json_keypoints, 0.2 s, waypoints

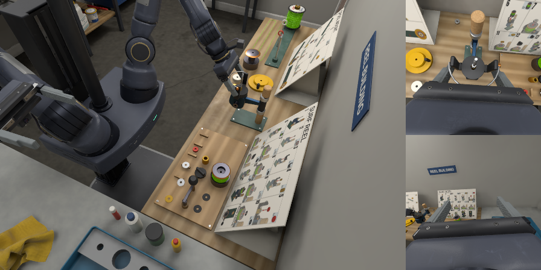R 215 -309 413, 99 13 -7, 13 -99 -2, 110. L 455 247 158, 61 -1 -79, -2 -100 0, 89. Base. Camera 624 -494 802, -24 57 -79, 91 41 2
{"right": {"points": [95.9, -324.5, 421.7, 206.4, -244.7, 414.6, 222.9, -373.6, 412.0]}, "left": {"points": [382.1, 247.9, 252.9, 454.0, 192.1, 157.5, 455.8, 301.4, 157.6]}, "base": [0.0, 0.0, 0.000]}

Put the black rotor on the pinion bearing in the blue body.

{"right": {"points": [96.0, -324.4, 421.7, 206.5, -244.6, 414.7, 223.0, -373.5, 412.0]}, "left": {"points": [382.0, 248.0, 252.3, 453.9, 182.8, 156.9, 455.9, 311.1, 157.0]}, "base": [0.1, -0.1, 0.000]}
